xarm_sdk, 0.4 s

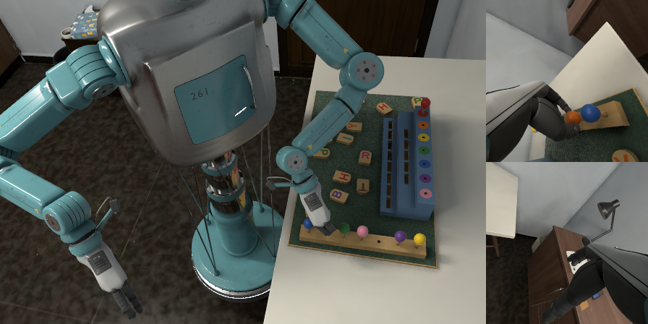R 366 -406 237, 0 0 -100, 100 0 0, 96, tips 15 -12 123, 21 106 124, 4 106 125. L 430 106 83, 9 34 -94, -97 26 0, 15, tips 15 -25 124, 16 -66 125, 6 -43 74. Camera 861 -284 1086, -58 25 -77, 52 84 -12
right.set_servo_cartesian([366.5, -405.9, 236.8, -180.0, 0.0, 90.1])
right.set_gripper_position(850)
right.move_thumb(15.0, -12.0, 123.1)
right.move_index(21.2, 105.6, 124.3)
right.move_middle(4.0, 106.3, 125.3)
left.set_servo_cartesian([429.6, 106.4, 82.5, 179.8, 20.4, -105.1])
left.set_gripper_position(129)
left.move_thumb(15.3, -25.2, 124.3)
left.move_index(15.6, -66.1, 125.5)
left.move_middle(6.4, -43.4, 74.0)

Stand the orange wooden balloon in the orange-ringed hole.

left.set_servo_cartesian([429.5, 106.7, 94.7, 179.8, 20.4, -105.1])
left.set_gripper_position(0)
left.move_thumb(16.5, -39.3, 121.1)
left.move_index(16.6, -54.1, 122.5)
left.move_middle(6.5, -43.5, 68.8)
